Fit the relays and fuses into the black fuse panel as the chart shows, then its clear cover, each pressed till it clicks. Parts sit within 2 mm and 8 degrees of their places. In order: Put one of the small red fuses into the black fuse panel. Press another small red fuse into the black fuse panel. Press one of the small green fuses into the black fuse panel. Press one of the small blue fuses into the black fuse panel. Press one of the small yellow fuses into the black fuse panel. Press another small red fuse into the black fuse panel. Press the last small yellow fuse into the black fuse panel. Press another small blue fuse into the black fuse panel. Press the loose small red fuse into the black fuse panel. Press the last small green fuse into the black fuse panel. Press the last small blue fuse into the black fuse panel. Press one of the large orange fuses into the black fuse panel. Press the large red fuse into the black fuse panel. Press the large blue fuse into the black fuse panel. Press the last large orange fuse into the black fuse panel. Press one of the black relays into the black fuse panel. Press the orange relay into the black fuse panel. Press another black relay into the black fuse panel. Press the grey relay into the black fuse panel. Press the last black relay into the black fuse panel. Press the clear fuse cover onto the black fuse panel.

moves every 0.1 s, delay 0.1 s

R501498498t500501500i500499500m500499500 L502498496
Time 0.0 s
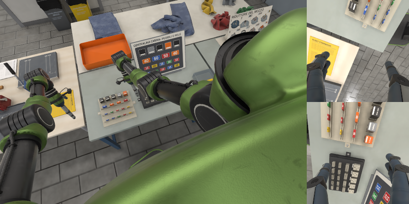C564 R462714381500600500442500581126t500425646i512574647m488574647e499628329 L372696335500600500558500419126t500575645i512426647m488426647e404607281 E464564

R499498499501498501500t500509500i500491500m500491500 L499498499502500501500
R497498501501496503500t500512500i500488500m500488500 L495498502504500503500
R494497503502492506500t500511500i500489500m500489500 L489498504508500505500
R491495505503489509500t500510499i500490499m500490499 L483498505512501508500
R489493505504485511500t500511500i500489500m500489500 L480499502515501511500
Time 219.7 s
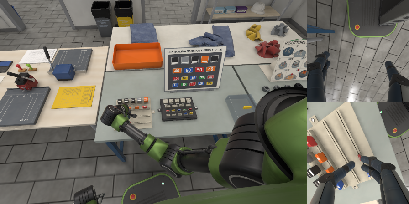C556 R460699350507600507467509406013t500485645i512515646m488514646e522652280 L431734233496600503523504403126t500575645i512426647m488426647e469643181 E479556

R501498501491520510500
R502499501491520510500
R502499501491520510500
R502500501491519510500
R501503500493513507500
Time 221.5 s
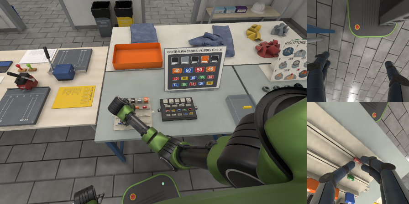C556 R460706350487599490436484425013t500485645i512515647m488514647e521651285 L431734233496600503523504403126t500575645i512426647m488426647e469643181 E479556

Rt500505500i500495500m500495500
Rt500505500i500495500m500495500
Rt500505500i500495500m500495500
Ri500495500m500495500
Rt500505497i500496498m500497498
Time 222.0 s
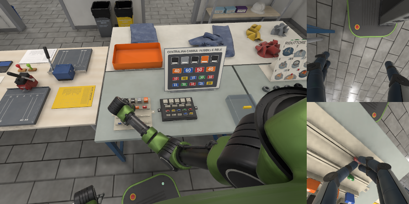C556 R460706350487599490436484425000t500492646i512508647m488507647e521651285 L431734233496600503523504403126t500575645i512426647m488426647e469643181 E479556

Rt500510494i500491495m500494496
Rt500514491i500488493m500491494
Rt500513493m500492496
R501497500i500487494
R501492500t500511495i500486494
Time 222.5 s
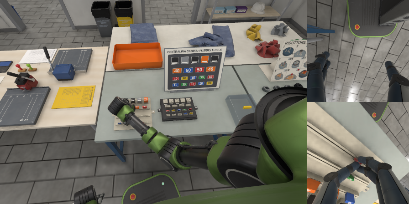C556 R460706350487599490436484425000t500495643i512508646m488502644e521651285 L431734233496600503523504403126t500575645i512426647m488426647e469643181 E479556

R501485500
R502476500
R510472501500501500500
R523471503499501500500
R540477506
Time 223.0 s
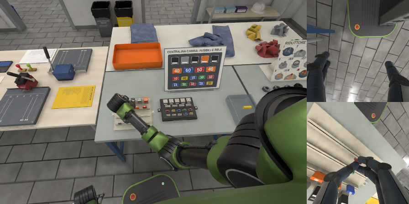C556 R462698350487599490435484426000t500495644i512508646m488502644e521651286 L431734233496600503523504403126t500575645i512426647m488426647e469643181 E479556

R554486509498501500500
R563494510
R567498510498501500500
R568499510498501500500
R569499510497501499500
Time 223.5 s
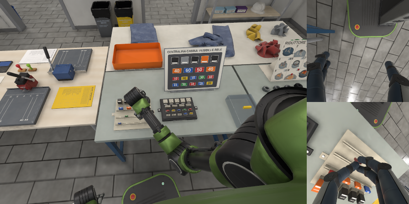C556 R484694354486598488434482427000t500495644i512508646m488502644e531654282 L431734233496600503523504403126t500575645i512426647m488426647e468643181 E479556

R569500511
R569500511498500499500
R568500511498500500500
R568500510498501500500
R568499511
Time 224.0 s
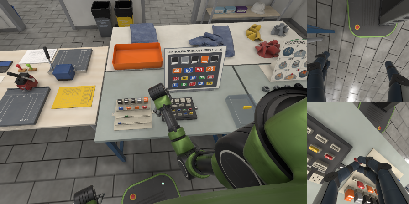C556 R512694359486598484434479428000t500495644i512508646m488502644e540656278 L431734233496600503523504403126t500575645i512426647m488426647e468643181 E479556

R567499510498501499500
R562501510t500510495i500486493
R555503508498501499500
R543508507
R529513504
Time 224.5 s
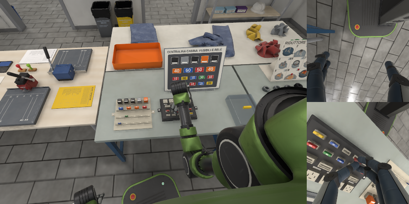C556 R538694363486597482433477430000t500495644i512508646m488502644e544656277 L431734233496600503523504403126t500575645i512426647m488426647e468643181 E479556

R516515502
R506513500
R502508499
hold
R500501499
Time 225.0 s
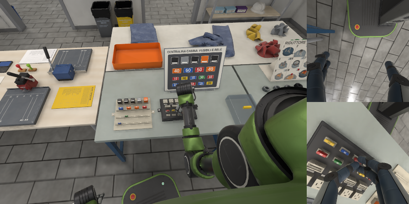C556 R543699363486597481433477430000t500495644i512508646m488502644e545656277 L431734233496600503523504403126t500575645i512426647m488426647e468643181 E479556

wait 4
R499499499
hold
hold
hold
R500500499500499500500t500513494i500483491m500492496
R499501499t500520488i500477487m500486492
